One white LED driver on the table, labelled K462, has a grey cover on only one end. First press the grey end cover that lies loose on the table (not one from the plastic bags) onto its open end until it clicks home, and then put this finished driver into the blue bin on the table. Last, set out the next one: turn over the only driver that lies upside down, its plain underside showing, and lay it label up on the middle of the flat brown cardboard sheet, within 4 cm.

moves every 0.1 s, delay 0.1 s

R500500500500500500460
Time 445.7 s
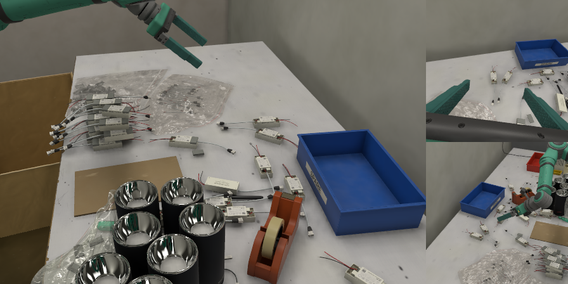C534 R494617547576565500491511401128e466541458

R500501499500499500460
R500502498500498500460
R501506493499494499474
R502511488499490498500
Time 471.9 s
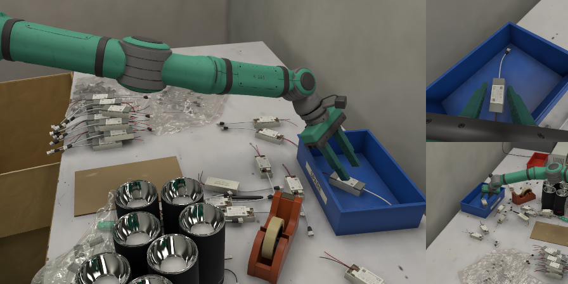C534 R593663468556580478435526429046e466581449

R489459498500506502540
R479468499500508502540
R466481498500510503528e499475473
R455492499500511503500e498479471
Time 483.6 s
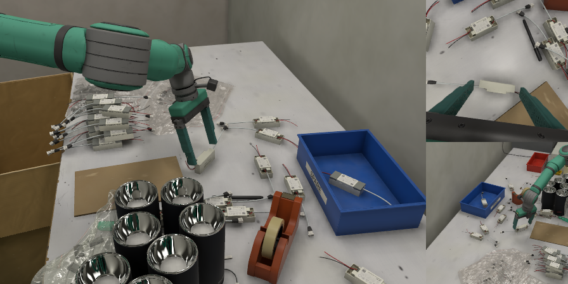C534 R494673495529594484452500413108e462566419

R500500500495500492500
hold
hold
hold
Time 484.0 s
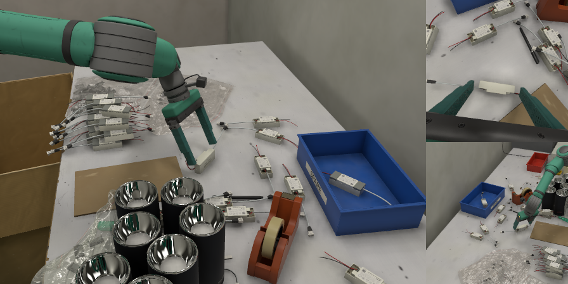C534 R494673495536591480452500412108e463566422

hold
R500501500499500499491
R500502500498500497500
R500504500497500493500
R501506500495500490500
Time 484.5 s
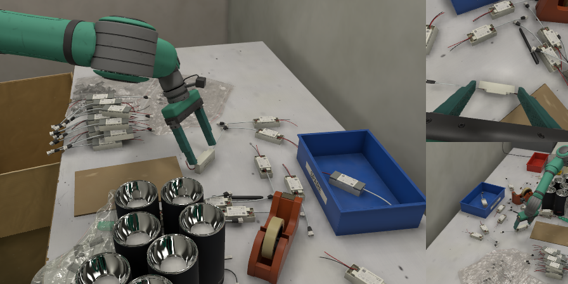C534 R495673495539590478452500413099e463567425

R500508500494500489500
R500508500494501490500
R500505500496501492500
R500503500498500495500
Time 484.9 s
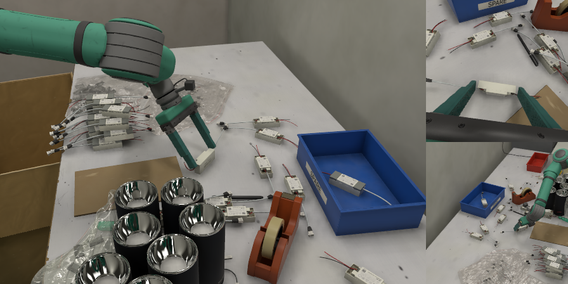C534 R495676495550582472451500413099e465570431

R500501500
hold
hold
R500500500499500500487
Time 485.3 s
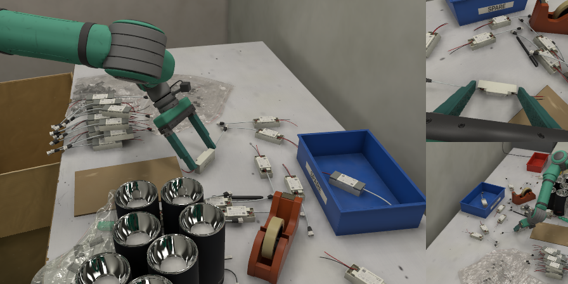C534 R495677495554579470451500413099e465571434

hold
R500500500500500500500
R500500500500500500497
hold
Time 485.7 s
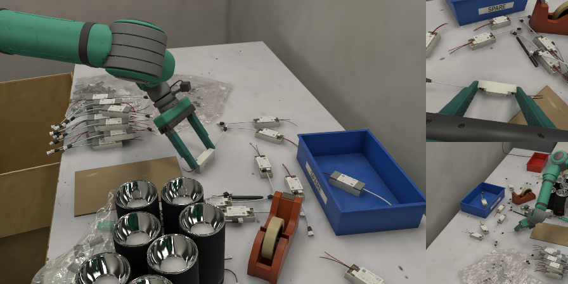C534 R495677495554579470451500413088e465571434

R500500500500500500496
R500499500501500501500
R500496500502500504500
R498492498504499508500
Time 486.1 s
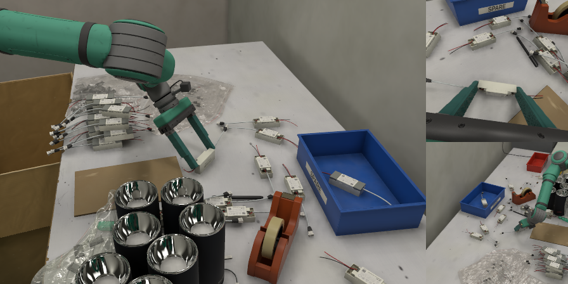C534 R495677495553580470451500413088e465570433

R495490496506498512500
R490490494507496515500
R483492492508494516500
R479494490508493516500e487487463
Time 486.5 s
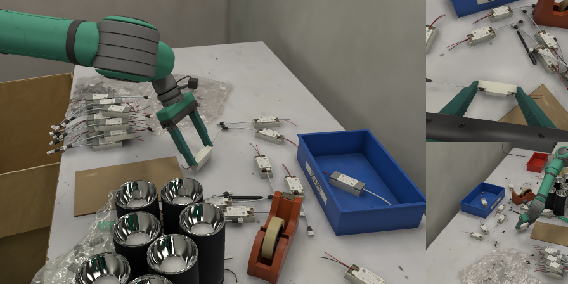C534 R491673493538590480455499411088e461565418

R478496489507493516500
R479497490506493516500
R480499490505493517500
R480501491505493518500
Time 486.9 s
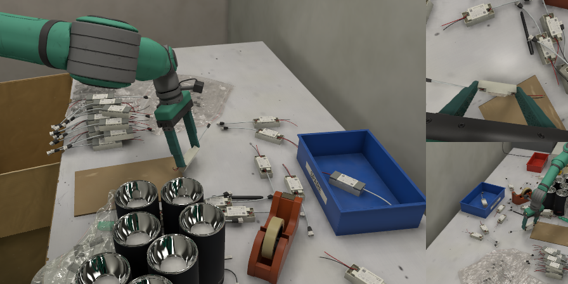C534 R483671490520598492464499407088e457562408

R479502491505493518500
R480502490504493517500
R480501491504493517500
R479500491504493518500
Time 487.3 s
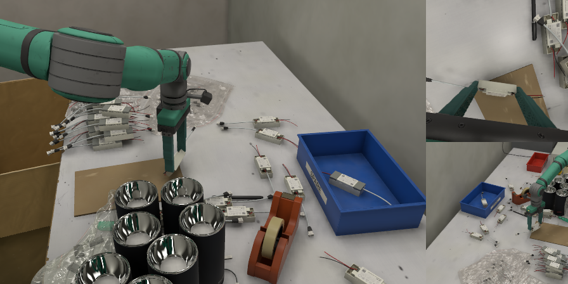C534 R473672485491600501476498403088e452565398

R479500490504493518500
R480501490503493517500
R480502490502493517500e499513501
R480503491502493518500e502515505
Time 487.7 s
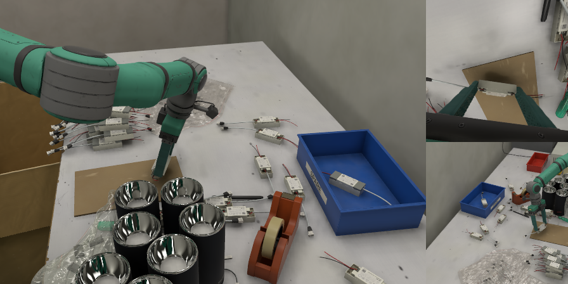C534 R465672481468595504485499401088e450570396

R480504491501493518500
R479506492500493518500
R480506492500493518500
R481506492500494517500
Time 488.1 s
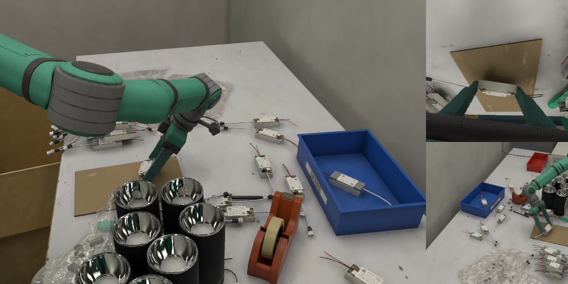C534 R456674478444583502496499400088e451578399

R483506492500494516500e504518514
R487506494500495513500
R493507497499498510500
R497508498499499506500
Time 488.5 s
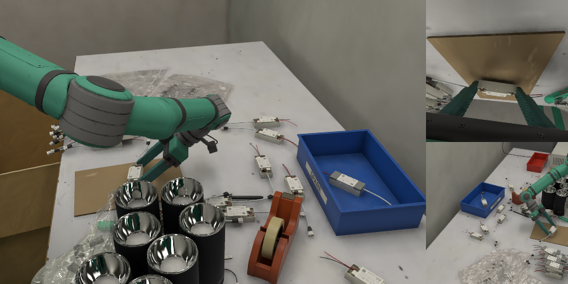C534 R448677474425566496505500400088e453588406

R499506499499499504500
R501503500500500502520
R501503500
R500502500500500499500
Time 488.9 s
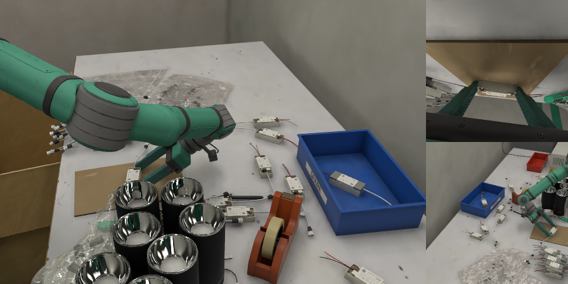C534 R448679474421561496506500400108e453591408

hold
hold
hold
R502496500500500498500
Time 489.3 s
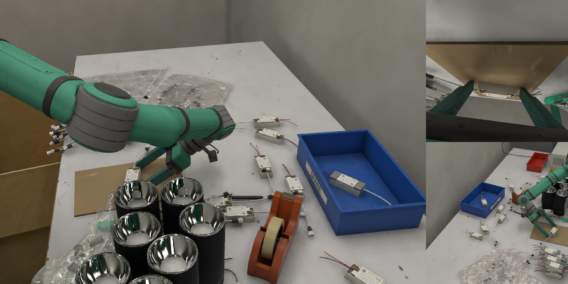C534 R448679474421561495506500400108e453591408

R504491501500500497500
R508482501500500494500e501480492
R510474501501500491500e500471487
R509466501501500488500e498465482
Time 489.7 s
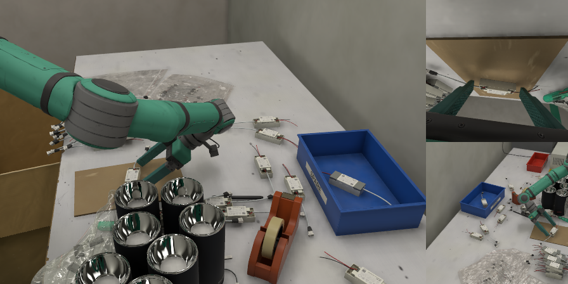C534 R451674474426567495506500400108e453583405

R506464501501500487500e495464480
R504471500501500490500e495471485
R502482500501501495500e497483491
R500492501
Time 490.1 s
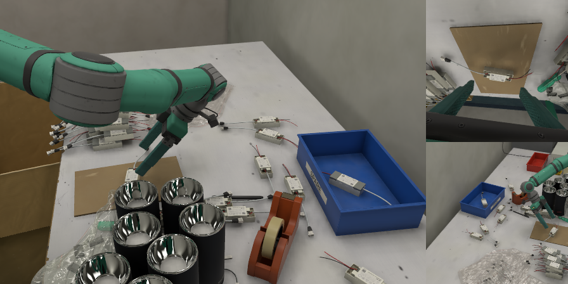C534 R453661474438578496506500400108e451571398

R500498500500500500500
R500500500
hold
hold
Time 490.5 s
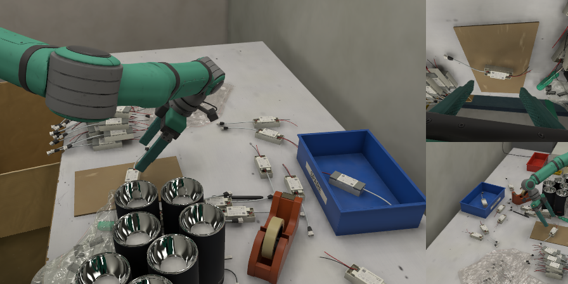C534 R453659474439579497506500400108e451570398

hold
hold
hold
hold
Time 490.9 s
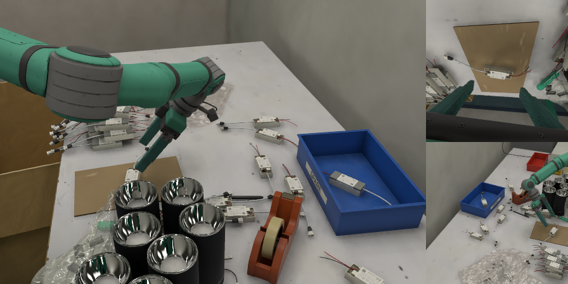C534 R453659474438579497506500400108e451570398

hold
hold
hold
hold
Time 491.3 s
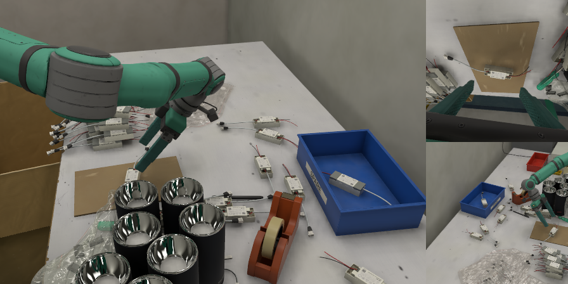C534 R453659474438579497506500400108e451570398

done
